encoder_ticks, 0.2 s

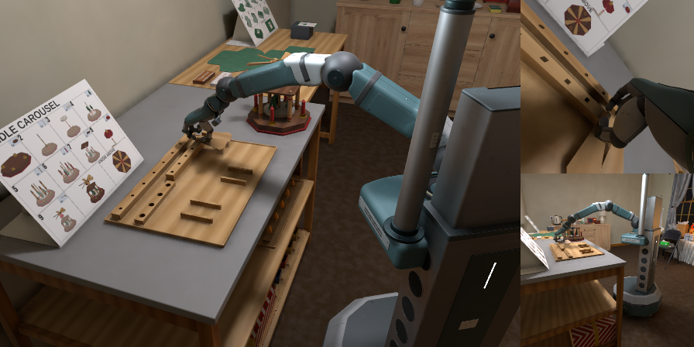R joints -51 56 58 26 -12, 533 601 799, 14 -3 -99, 49 87 4, 8, tips 18 30 107, 18 62 109, 7 44 66. Torso joints 474. Base. Camera -701 617 1486, 82 -15 -56, -18 -98 -1
1465,2689,2707,2339,1911,8,18,30,107,18,62,109,7,44,66,474,0,0,2048

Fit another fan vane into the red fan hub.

1466,2687,2706,2343,1912,0,18,40,101,20,49,102,7,44,64,474,0,0,2048
